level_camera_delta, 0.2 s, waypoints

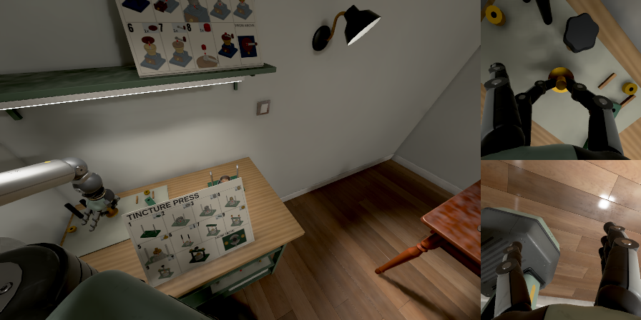R 336 1124 -193, 15 99 4, 69 -8 -72, 126, tips 0 -75 145, 23 74 147, 0 74 147, -23 74 147. L -606 658 413, -27 95 14, 45 0 89, 12, tips 0 16 145, 23 -89 140, 0 -14 146, -23 -90 140. Base. Head 20 41. Camera 1585, 0 65 76, 100 0 0

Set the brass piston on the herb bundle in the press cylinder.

R500500500t500500500i500500500m500500500r500500500 L558490514499505498488t500489496i500500500m500518492r500500500 B500500500
